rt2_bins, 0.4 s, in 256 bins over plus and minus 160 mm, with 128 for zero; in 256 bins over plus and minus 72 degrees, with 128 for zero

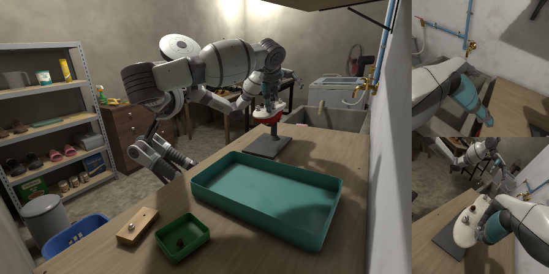R 667 -302 222, 1 1 -100, 22 97 1, 4, tips 21 40 153, 24 76 155, 9 54 92. L 797 209 222, 19 -71 -68, -97 -23 -3, 119, tips 21 13 152, 30 -130 154, 6 -130 154. Camera 648 -1240 467, -27 89 -37, 96 25 -8

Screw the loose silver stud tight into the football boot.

0 128 128 128 128 128 128 255 129 131 127 128 125 127 128 128 123 128 128 128 128 128 128 0 128 128 128 128 128 128 128 128 128
